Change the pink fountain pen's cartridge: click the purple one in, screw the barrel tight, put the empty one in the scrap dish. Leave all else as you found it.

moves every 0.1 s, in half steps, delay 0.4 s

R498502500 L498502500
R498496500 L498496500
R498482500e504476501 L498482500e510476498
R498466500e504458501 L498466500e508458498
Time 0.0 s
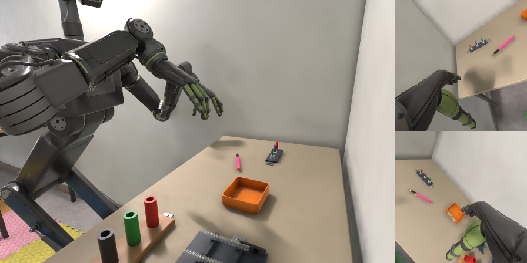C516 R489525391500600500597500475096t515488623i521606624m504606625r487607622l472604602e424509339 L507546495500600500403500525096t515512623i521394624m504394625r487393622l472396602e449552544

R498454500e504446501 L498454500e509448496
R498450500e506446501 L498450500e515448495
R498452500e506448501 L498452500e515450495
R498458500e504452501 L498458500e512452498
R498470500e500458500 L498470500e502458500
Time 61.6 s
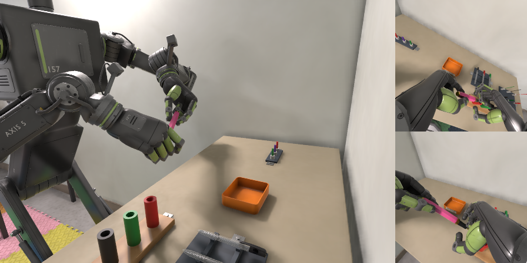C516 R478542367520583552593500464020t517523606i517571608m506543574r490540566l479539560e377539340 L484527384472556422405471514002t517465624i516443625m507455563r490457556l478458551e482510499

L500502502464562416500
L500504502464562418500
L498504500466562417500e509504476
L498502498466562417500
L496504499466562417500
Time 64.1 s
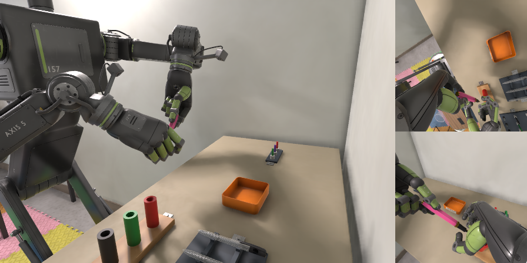C516 R478542367520583552593500464020t517523606i517571608m506543574r490540566l479539560e377539340 L483527383471558424476419447002t516465624i516443625m507455563r490457556l478458551e492487481

L500502500475544440500
L500502500483528461500
hold
hold
hold
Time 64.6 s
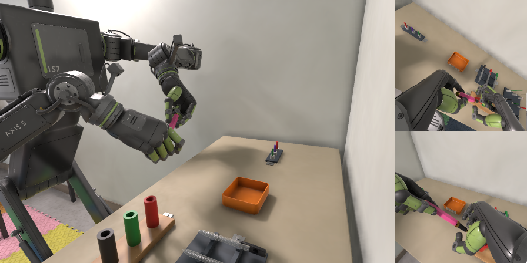C516 R478542367521583552593500464020t517523606i517571608m506543574r490540566l479539560e377539340 L483528383472557423412453498001t515465624i516443625m507455563r490457556l478458551e491489493

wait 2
Rt500504500i500495500 L500500498500502500500
L502498498500504502500
Ri500495500 L502498498
Rt501503500i501495500
Ri501495500
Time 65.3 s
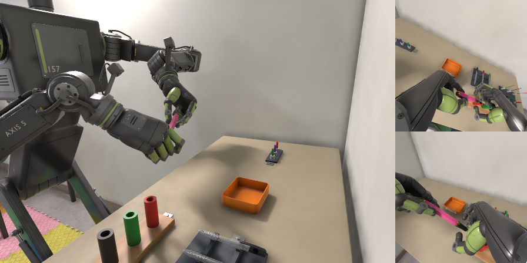C516 R478542367520583552593500464020t517523606i517571608m506543574r490540566l479539560e377539340 L483528383472556422409460504001t515465624i516442625m507455563r490457556l478458551e491490495

Rt500497500i501495500
Ri500495500
Ri500495500
Ri501495500
Ri501495500
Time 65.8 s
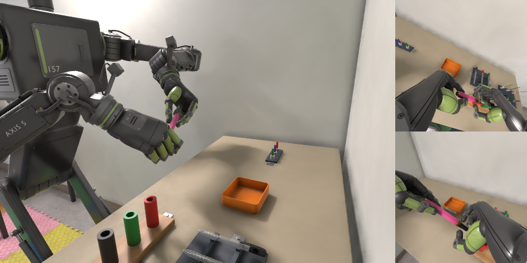C516 R478542367520583552593500464011t517528606i518564608m506543574r490540566l479539560e377539340 L483527383470556423409459505001t515465624i516443625m507455563r490457556l478458551e491489495

Ri501495500
Ri500495499
Rt500502500i500498498
Rt501508498i501494495m500500498r500500498l500500498 L498502502500498502500
Rt501514495i502490492m500500497r500500497l501500497 L499502504507488515500
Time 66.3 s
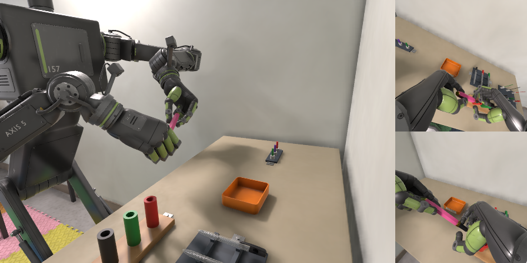C516 R478542367520583552593500464011t517524606i519556608m506543574r490540566l479539560e377539340 L483527383470556423409459505001t515465624i516442625m507455563r490457556l478458551e491489495

Rt502516494i503487491m500500497r500500497 L499502504513476532500t504477491
Rt501512495m500500497r500500497l501501497 L498500502521460553500
Rt501513494i503483490m500500497r500500497 L498502502529448569500e510470451
Rm500500497r500500497l500500498 L496502501533442579500
Ri504482488m500500497r500500497l500500498 L496500501534440583500
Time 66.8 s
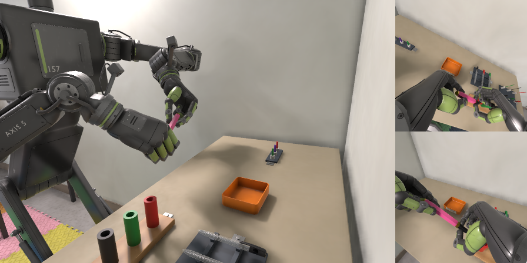C516 R478542367520583552593500464001t518532605i520552606m506543571r490540564l479539558e377539340 L483527383470556423413451498001t514465624i516442625m507455563r490457556l478458551e491488493

Rm500500497l500500498 L496500501534440583500
Rm500500497r500501497l500501498 L497500503534438585500
L497500503534440583500
Rm500501498l500501498 L497500503534440583500
Rr499501499 L497502503534438585500
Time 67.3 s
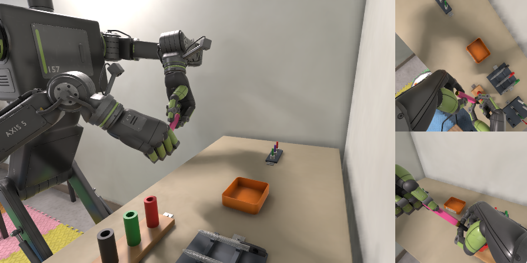C516 R478542367520583552593500464000t518534606i519553608m506543567r490540560l479540554e377539340 L484527383471557423475418449001t515465624i516442625m507455563r490457556l478458551e493486481

L498502500532438585500
L498500502532440583500
Rm500501499r500501499l500501499 L497500503534438583500
L498500502534438583500
L498502502532438583500
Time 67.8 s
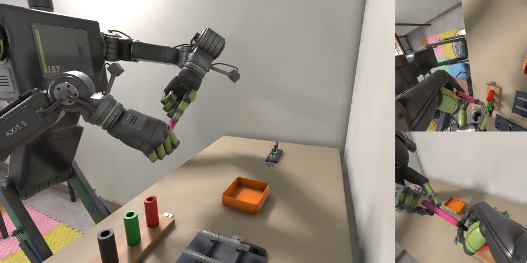C516 R478542367520583552593500464000t518534606i519553608m506544564r490542557l478541551e377539340 L483527383470557424566454440001t515465624i516442625m507455563r490457556l478458551e491493474

L498500502532438583500
L498500502534438583500
L498500502534438583500
L498502500534438583500t505477491i504523490
L498500500532436583500e478514578
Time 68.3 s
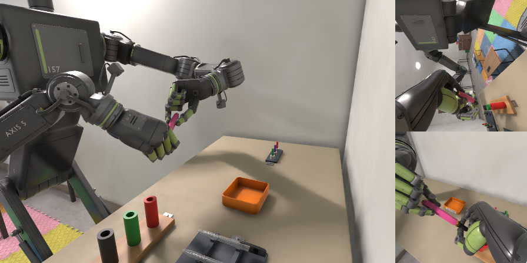C516 R478542367520583552593500464000t518534606i519553608m506545563r490542556l478542551e377539340 L483527383469557423593534488001t515465624i516442625m507455563r490457556l478458551e488505481

L498500500532436583500
L497500503534438583500
Ri504481486r500501500 L496502501534438583500
L496500501534438583500
L496500501534438583500t506476491i502523489
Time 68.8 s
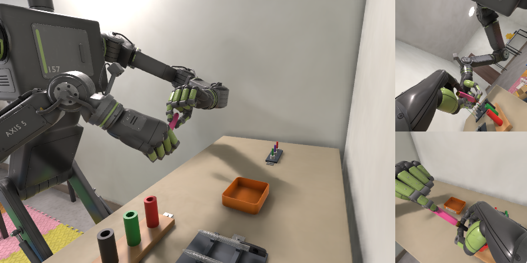C516 R478542367520583552593500464000t518534606i519553608m506545563r490542556l478542551e377539340 L484527383469556423532582547001t515465624i518443625m507455563r490457556l478458551e481512500

L496500501534438583500
L496500501536438584500
L498502500536438582500
L498502500536438582500e527486453
L498502502536438584500
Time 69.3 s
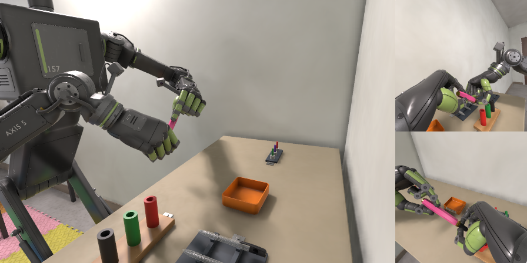C516 R478542367520583552593500464000t518534606i519553608m506545563r490543556l478542551e377539340 L484527383469555423440552561002t515465624i517443625m507455563r490457556l478458551e479510510

L500500502534438585500
L501498504534440583500e527476427
L501496506536440582500t501476490i504522490
Rt501511494 L503494505536440582500
L503494505534440583500
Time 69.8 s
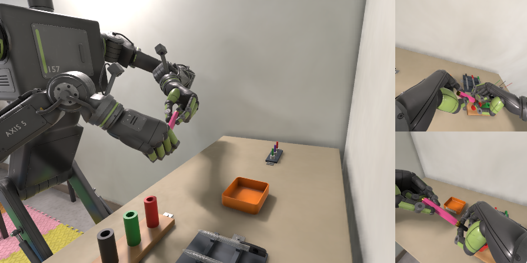C516 R478542367520583552593500464000t518534606i519553608m506545563r490543556l478542550e377539340 L484527384470556423405472516001t518465624i516443625m507455563r490457556l478458551e484508498

L503496505527450568500e510480449
L501498504521464551500
L500498502512480528500
hold
hold
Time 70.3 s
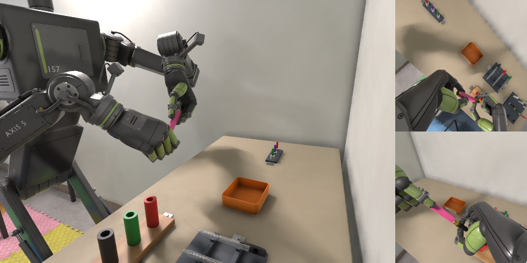C516 R478542367520583552593500464000t518534606i519553608m506545563r490543556l478542550e377539340 L484526385470557423459420457001t518465624i518442625m507455563r490457556l478458551e488504482

hold
L501498506
L502494512
L507488521
L508486529500502498500
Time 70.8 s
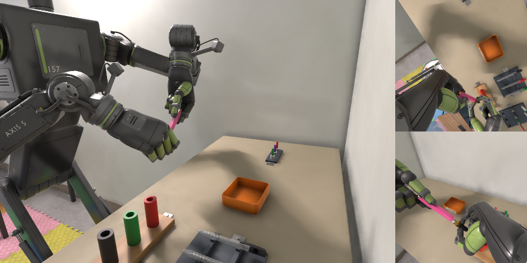C516 R478542367520583552593500464000t518534606i519553608m506545563r490543556l478542550e377539340 L484525386470557423479418447001t517465624i518442625m507455563r490457556l478458551e488504480

L513492534502510489500
L520506537504518479500
L525524540505530466500
L528536543509540457500
L530542545515544454500
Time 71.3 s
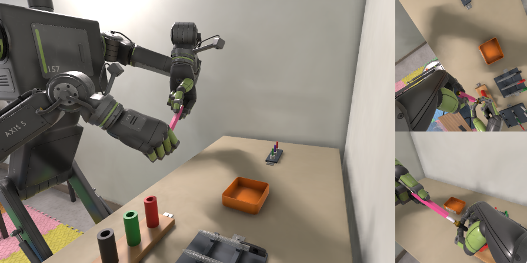C516 R478542367520583552593500464000t517534606i519553608m506545563r490543556l478542550e377539340 L486522391470557424477418447001t517465624i518442625m507455563r490457556l478458551e488502485

L530544545517546454500
L528544547521546455500
L526542548526544458500
L526542548530544459500
L527544549534544460500
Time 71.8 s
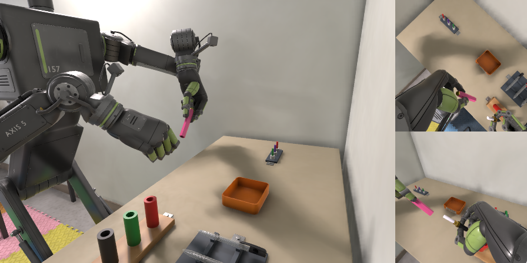C516 R478542367520583552593500464000t517534606i519553608m506545563r490543556l478542550e377539340 L494531402470574440436438455001t517465624i518442625m507455563r490457556l478458551e488500495

L525542552537542461500
L523542550537538463500e501482516
L517544541533530471500
Ri504481485 L511546532526524480500
L504550520516514488500
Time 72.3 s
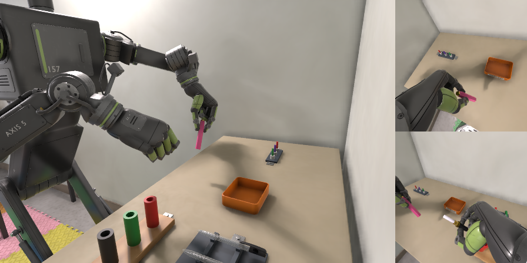C516 R478542367520583552593500464000t517534606i519553608m506545563r490543556l478542550e377539340 L502543417484595474405478479001t517465624i518442625m507455563r490457556l478458551e487498501

L502548508
L498540500
L498530498
L498520500
L498516500
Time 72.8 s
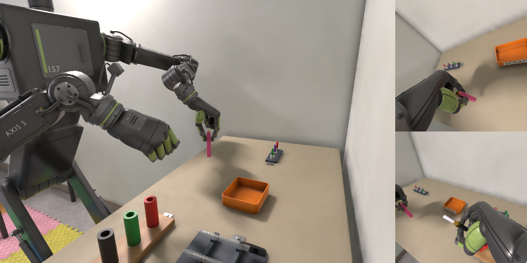C516 R478542367520583552593500464000t517534606i519552608m506545563r490543556l478542551e377539340 L507555427501600499400501498001t517465624i518442625m507455563r490457556l478458551e486499503

L498510500
L498506500
L498504500
hold
hold
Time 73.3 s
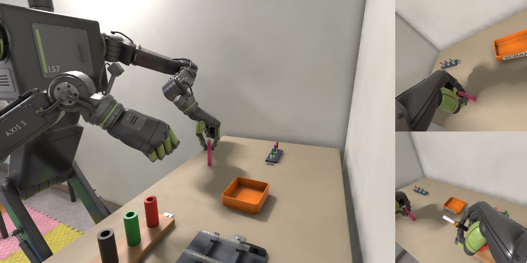C516 R478542367520583552593500464000t517533607i519552607m506545563r490543556l478542550e377539340 L507561426501600499400501498001t517465624i518442625m507455563r490457556l478458551e485502502

L498508500
L498510500
L498510502
hold
hold
Lt502480492i501518492
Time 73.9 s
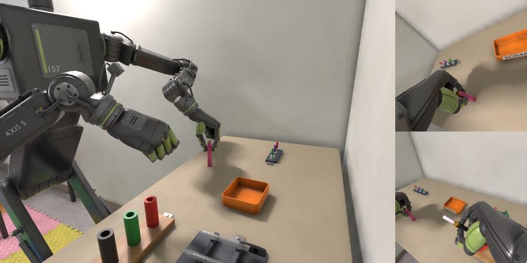C516 R478542367520583552593500464000t517533607i519552607m506545563r490543556l478542550e377539340 L507561426501600499400501498001t517465624i518442625m507455563r490457556l478458551e485502502

Lt501492499i500505499m500500501
Lt499514503i498481503m500502503r500502502l500501501
L497510503t498535502i497461501m500501508r500501503l500500503
Lt498543499i499458498m500501505r500502505l501502507
Lt499532497i500472496m499500507r500501504l501501505
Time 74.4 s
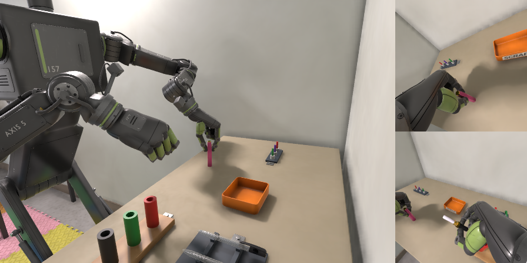C516 R478542367520583552593500464000t517533607i519552607m506545563r490543556l478542550e377539340 L507561426501600498400501498002t517465624i516442625m507455563r490457556l478458551e485502502

Lt500518496i502487497r500503504
Lm500500504r500502504l500500502
hold
hold
L498490500t499489501i499512501r500499502l501501502
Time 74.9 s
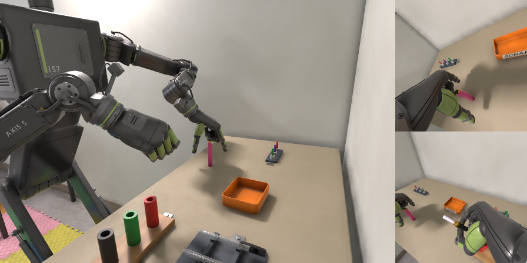C516 R478542367520583552593500464000t517533607i519552607m506545563r490543556l478542550e377539340 L507563426501600499400501498067t515509624i515396624m506457573r490460562l478460557e485503502

L498476502
L500456502t500487500i500512499r500499501e509470504
L500442498500502498500t500490496i500511489
L498440488502510489500t500489489i501513482
L493450475504518481500t501488484i501511485
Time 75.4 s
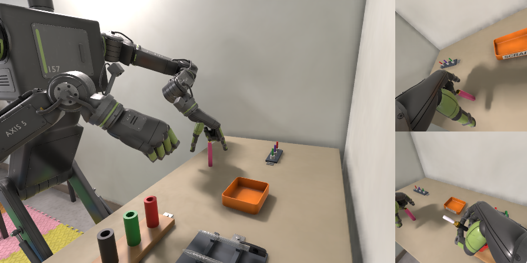C516 R478542367520583552593500464000t517533607i519552607m506545563r490543556l478542551e377539340 L507560427501600499400501498057t515503624i515406626m506457574r490460566l479461560e485502503

L487464458508528470500t501490486i501510492
L482476445510536459500t501487492i501509499
L479480439509540455500t500496498i501502499m500500499r500500499l500500499e512494450
L475480438506540454500t500497499i500503500m499500500r500499500l500500499e512490448
L468478437506540452500t500498500i500502500l500501500
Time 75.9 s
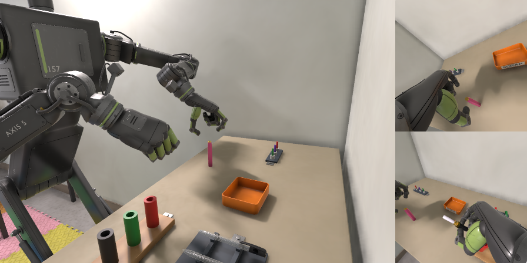C516 R478542367520583552593500464000t517533607i519552607m506545563r490543556l478542550e377539340 L506547423511599500401511507032t516487612i516423608m506457574r490460566l479461560e487497502

L462478437506540450500t501497499m500500501l500500501
L460476437504538450500
L456476438501536449500t501497499i501504499m501500500r500500499l500499500e502494440
L452474439499532449500t500493498i501508497m500500497r500500497l500500497e501492436
L449474441497530449500t500499500i500501500m500500499r500501500l500500499e497496437
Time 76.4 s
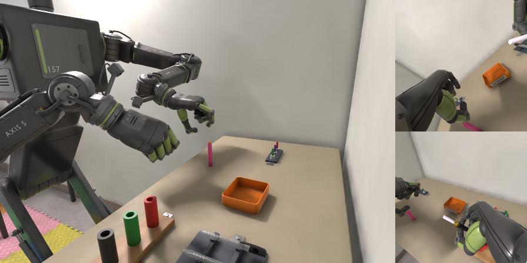C516 R478542367520583552593500464000t517533607i519552607m506545563r490543556l478542550e377539340 L501539405555583496427551546019t516478607i517430608m506457574r490459566l479461560e490497485

L448478448496526454500i499496501m500500501l500500501e493506446
L451486453496522460500e488520462
L463498461497514474500e483534479
L477510468497508486500e483536487
L487512478e490522490
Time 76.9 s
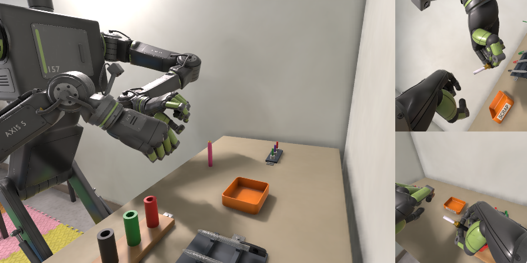C516 R478542367520583552593500464000t517533607i519552607m506545563r490543556l478542550e377539340 L489531387583551475473574562014t517474606i517433607m506457573r490460565l478461559e489499469

L493512487
L497506495500500500500
hold
hold
hold
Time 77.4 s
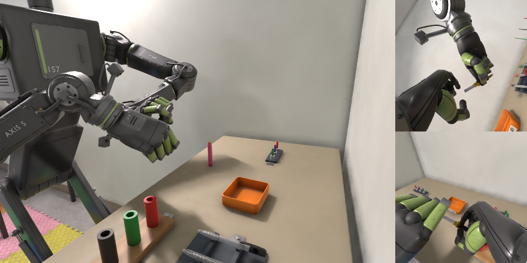C516 R478542367520583552593500464000t517533607i519552607m506545563r490543556l478542550e377539340 L484532379587539469487578562017t517475606i517430608m506457575r490460566l478461560e485507464

hold
hold
L501502504
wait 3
L497500503498496498500
L494498501493494497500e491514498
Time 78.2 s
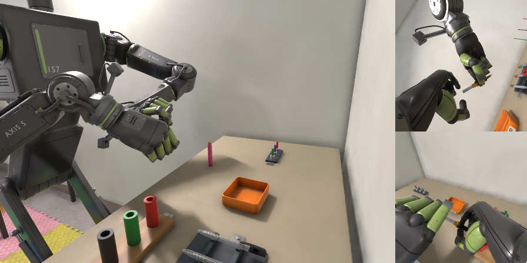C516 R478542367521583552593500464000t517533607i519552607m506545563r490543556l478542550e377539340 L484532379587539469487577562017t517475606i517430608m506457575r490460566l478461560e485507464

L491500496491494498500
L492504491493494497500e486524491
L491508486496496499500
L492512483
L495510487
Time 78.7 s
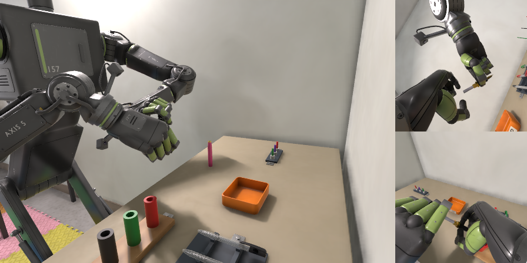C516 R478542367521583552593500464000t517533607i519552607m506545563r490543556l478542550e377539340 L483531379588537470486580559017t517475606i517430608m506457575r490460566l478461560e483510464

L496510491
hold
hold
hold
Lt501495500i501505500
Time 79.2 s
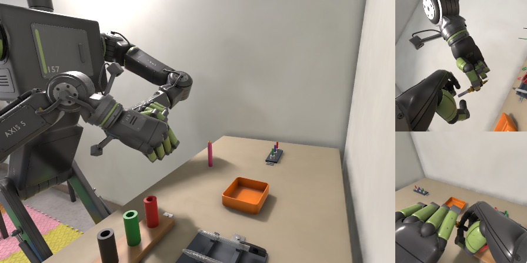C516 R478542367520583552593500464000t517533607i519552607m506545563r490543556l478542550e377539340 L481534375589536471486581557017t517475606i517430608m506457575r490460566l478461560e480514460

hold
Lt500496500i500505500
Li500505500
Lt500499500i501505500
Lt500499500i501505500
Lt500497500i500505500
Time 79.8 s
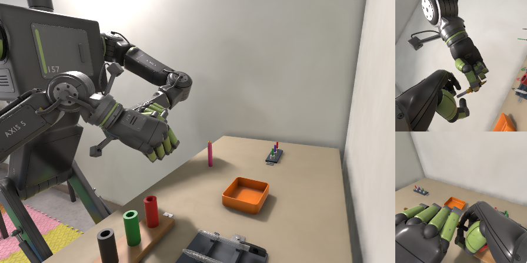C516 R478542367520583552593500464000t517533607i519552607m506545563r490543556l478542550e377539340 L481534375589536471486581557010t518471606i518435608m506457575r490460566l478461560e480514460

Lt500496500i500505500
Lt500496500i500505500
Lt500496500i501505500
Lt500497500i501505500
Lt500497500
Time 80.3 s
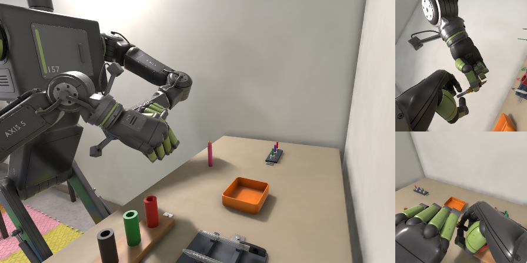C516 R478542367520583552593500464000t517533607i519552607m506545563r490543556l478542550e377539340 L481534375589536471486581557003t518468606i518442608m507457575r490460566l478461560e480514460

Lt500501499i500501499
Lt500499498i500503497m500500498r500499499l501500499
Lt500498498m500500497r500500497l501500497
Lt501496498i501504498m500500497
Lm500500497r500500497l500500497
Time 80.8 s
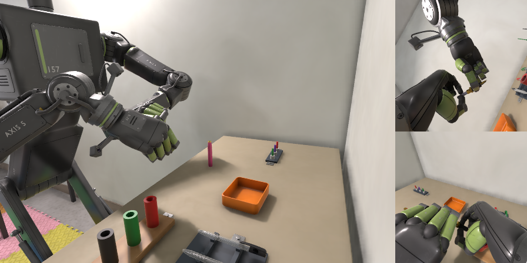C516 R478542367520583552593500464000t517533607i519552607m506545563r490543556l478542550e377539340 L481534375589536471486581557000t518464607i519447609m507457575r490460566l478461560e480514460

Lt500497499m500500497r500500497l500500498
Lm500500497l500500498
Lt500496499m500500497r500499498l500499498
hold
hold
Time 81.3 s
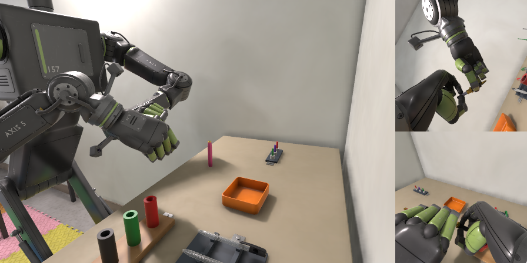C516 R478542367520583552593500464000t517533607i519552607m506545563r490543556l478542551e377539340 L481534375589536471486581557000t518465606i520448607m507457570r490460562l479460556e480514460

Lm500500502r500499501l501500501
Lr500500502
Rt503512493i504482487 Lt500495498i500505498l500501502
hold
Li501506497
Lt501494497
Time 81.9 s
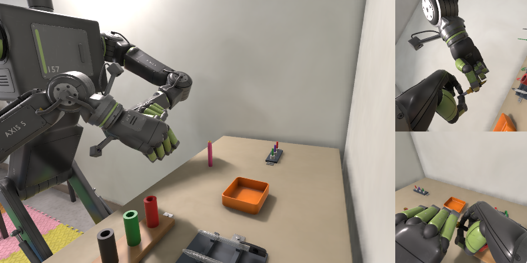C516 R478542367520583552593500464000t517533607i519552607m506545563r490543556l478542550e377539340 L481534375589536471486581557000t518464606i519447608m507457568r490459561l479460555e480514460

L499500504t501493496i501507496
L499500506
L502498508t501492496i502508496r500500499l501500499
L502496510
L502494512t501490495i502509494m500500499
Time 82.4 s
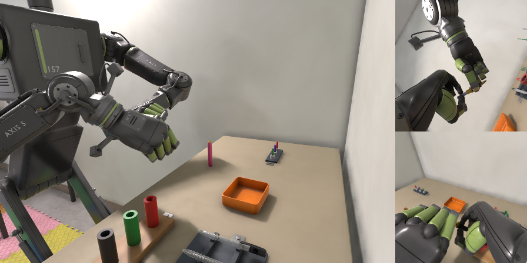C516 R478542367520583552593500464000t517533607i519552607m506545563r490543556l478542550e377539340 L481534375589536471486581557000t518464606i519448608m507457569r490459562l478460556e480514460

L500496510i498511492
L500496510
L502496510t500489493r499499499l500499499
L502496510
Rt500513491i504483487 L502496512t500487492i502512492m500500499
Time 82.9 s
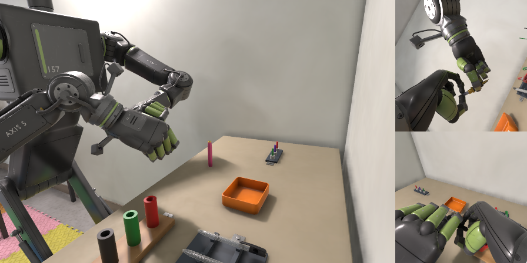C516 R478542367520583552593500464001t518533607i519552607m506545563r490543556l478542550e377539341 L482533376589536471486581557000t519464607i522447609m507456569r490459561l479460556e481514462

L502496512
L504494511t499486491i502513491r500500499
hold
L502494510t499485490i503514490m500499499l500500499
L502494512
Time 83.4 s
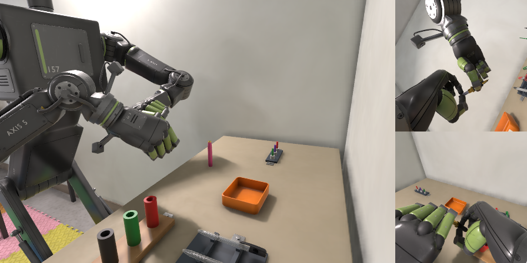C516 R478541368521583553593499464001t519532608i519551607m506545563r490543556l478542550e377539341 L482532377589536471486581557000t520464607i520448608m507457568r490459560l479459555e481513463

Lt499484489i503515489r500499499
L502496510
Lt499482488m500500499
L499500504500500500500i504516488r500500499l501500499
hold
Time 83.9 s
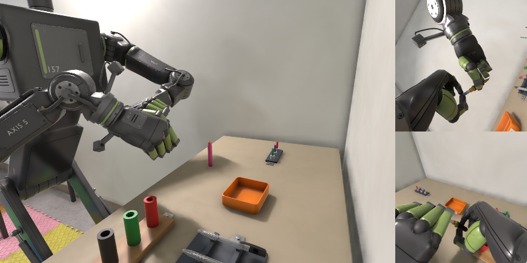C516 R478541368521583552593499464001t520533607i519551606m506545563r490543556l478542550e377539341 L482531379589536471486581557000t520464607i519448608m507456567r490459560l478459554e482513464

Lt500481487i504517487
L501498504m500500499r500499499
L502494510t500480486i504518486m500500498l500499499
L514490519499500504500r500499498
L530488526499500513500t500479485i504519485l500499499e522470538
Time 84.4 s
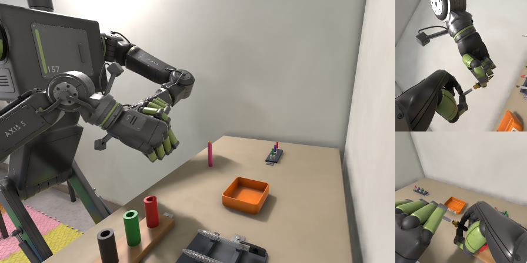C516 R478542367521583552593500464000t519533607i519551606m506545563r490543556l478542550e377539340 L483531380589536472486581557000t519464607i519448608m507456566r490458558l479459553e482513465

L554492532499500525500e526460556
L580502532499500541500e526454576
Rt499513491i504484489 L596514531499498551500e522452585
L600526530500496555500t501478483i505520483m500499499l500500499e517450580
L602534527500496555500t501477482i505521482e511454569
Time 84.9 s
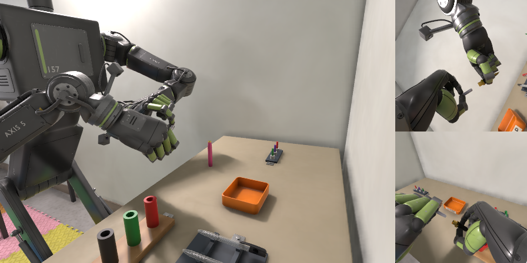C516 R478542367521583552593500464000t519533607i519551606m506545563r490543556l478542550e377539340 L487528384586542471480580557000t519464607i519448608m507456564r490457557l478458552e486508473

L595540525501496553500t501476482e508458556
L587546524503494551500t501476481i505522481e504466540
L582550521504494546500e505470522
L580556520505494544500e506472507
L578562520505494542500e507476492
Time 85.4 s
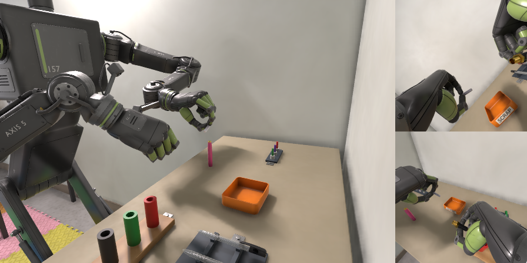C516 R478542367520583552593500464000t518533607i519551607m506545563r490543556l478542550e377539340 L510534391562574473447565555000t519464607i519448608m507455563r490457556l478458551e489499489

L578568520507494541500
L578574518507492541500
L573574517506492540500
L565574517507492535500
L550566514505494523500e498524441
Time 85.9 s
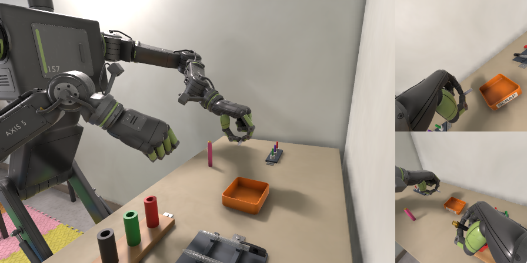C516 R478542367521583552593500464000t518533607i519551607m506545563r490543556l478542550e377539340 L534551398522595479421530553000t519463607i519448608m507455563r490457556l478458551e491492492

L528560508503496514500e489540459
L509554506
L501542504
L498532502t499479484i504519485m500500499r500499499
L498522500t498483488i503516489m500500498r499499498l500499499
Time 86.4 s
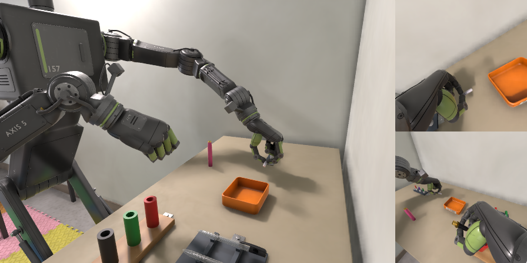C516 R478542367520583552593500464000t518533607i519551607m506545563r490543556l478542550e377539340 L550570402493599484413502549000t519463607i519448608m507455563r490457556l478458551e490497477

L498516498t498488491i503512492
L500510502i502512492
L498512502t498485490i503514491m500500501r500500501
Lt499483488i504515489l501501501
Lt499480487i503517488
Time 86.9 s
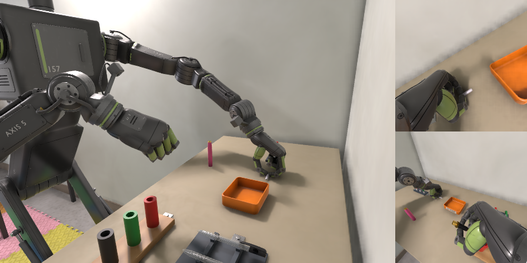C516 R478542367520583552593500464000t518533607i519551607m506545563r490543556l478542550e377539340 L551578402492598485412501548000t519463607i519448608m507455562r490456555l478458550e488501474

Lt500478485i504519485
Lt500477483i505521483
Lt499487493i502512493
L499508504t500501500i500501500
L499504504t500502500i500498500
